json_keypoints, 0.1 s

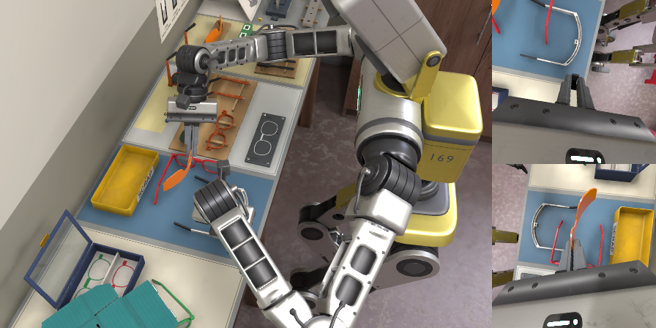R 466 71 131, -5 52 -85, 97 23 9, 2. L 337 247 121, -3 -38 -93, -100 9 0, 12. Base. Camera 202 827 1040, 11 -63 -77, -98 -18 1
{"right": {"points": [471.5, 8.5, 233.3, 455.3, 68.8, 130.2, 476.7, 73.8, 132.1]}, "left": {"points": [341.2, 292.3, 232.6, 321.3, 248.8, 121.4, 353.2, 245.9, 121.4]}, "base": [0.0, 0.0, 0.000]}

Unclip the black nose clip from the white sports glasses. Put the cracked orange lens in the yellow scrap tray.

{"right": {"points": [516.2, -0.3, 233.0, 508.0, 59.6, 128.8, 527.8, 63.2, 131.3]}, "left": {"points": [341.2, 292.5, 232.5, 327.1, 248.4, 121.3, 347.4, 246.5, 121.3]}, "base": [0.1, 0.0, 0.000]}
